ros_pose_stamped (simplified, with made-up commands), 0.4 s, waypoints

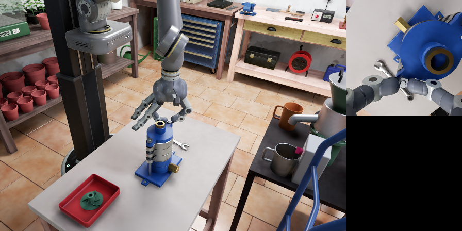R 594 -298 182, 0 0 -100, -82 -58 0, 10, tips 0 -19 158, 30 119 162, 0 14 160, -30 120 161. Camera 890 -948 713, -32 75 -58, 90 42 5
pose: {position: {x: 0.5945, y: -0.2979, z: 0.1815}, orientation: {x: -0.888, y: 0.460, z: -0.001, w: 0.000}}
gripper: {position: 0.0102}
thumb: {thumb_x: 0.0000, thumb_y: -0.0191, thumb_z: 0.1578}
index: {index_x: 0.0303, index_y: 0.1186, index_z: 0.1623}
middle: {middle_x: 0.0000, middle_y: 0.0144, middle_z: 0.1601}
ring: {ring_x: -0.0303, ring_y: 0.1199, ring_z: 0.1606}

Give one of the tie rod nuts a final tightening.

pose: {position: {x: 0.5939, y: -0.2965, z: 0.1808}, orientation: {x: -0.717, y: 0.697, z: -0.002, w: 0.000}}
gripper: {position: 0.0000}
thumb: {thumb_x: 0.0000, thumb_y: -0.0141, thumb_z: 0.1558}
index: {index_x: 0.0303, index_y: 0.1189, index_z: 0.1619}
middle: {middle_x: 0.0000, middle_y: 0.0065, middle_z: 0.1556}
ring: {ring_x: -0.0303, ring_y: 0.1149, ring_z: 0.1647}
